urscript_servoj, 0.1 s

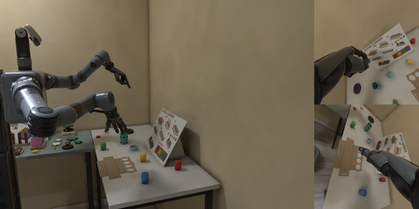R joints 17 73 -27 137 65 -68 -4, 456 -199 231, 4 -23 -97, 51 84 -18, 38, tips 77 87 82, 33 138 102, 6 145 109, -21 136 105. L joints 57 62 -31 122 60 -97 58, 572 171 449, 0 0 -100, -100 0 0, 0, tips 35 -77 95, 29 -108 123, 6 -41 65, -13 -38 59. Torso joints 733. Base. Camera 231 -1393 622, 35 92 -18, 93 -36 -1
servoj([0.2933, 1.2718, -0.4701, 2.3983, 1.1290, -1.1801, -0.0620]) # right
rq_move(154) # right
set_thumb([0.077, 0.087, 0.082]) # right
set_index([0.033, 0.138, 0.102]) # right
set_middle([0.006, 0.145, 0.109]) # right
set_ring([-0.021, 0.136, 0.105]) # right
servoj([0.9930, 1.0773, -0.5472, 2.1287, 1.0424, -1.6969, 1.0205]) # left
rq_move(255) # left
set_thumb([0.035, -0.077, 0.095]) # left
set_index([0.029, -0.108, 0.123]) # left
set_middle([0.006, -0.041, 0.065]) # left
set_ring([-0.013, -0.038, 0.059]) # left
set_torso([0.733])
set_base([0.000, 0.000, 0.0000])

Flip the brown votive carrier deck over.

rq_move(181) # right
set_thumb([0.064, 0.099, 0.077]) # right
set_index([0.033, 0.140, 0.099]) # right
set_middle([0.006, 0.146, 0.108]) # right
set_ring([-0.022, 0.140, 0.102]) # right
set_index([0.029, -0.111, 0.120]) # left
set_middle([0.006, -0.040, 0.065]) # left
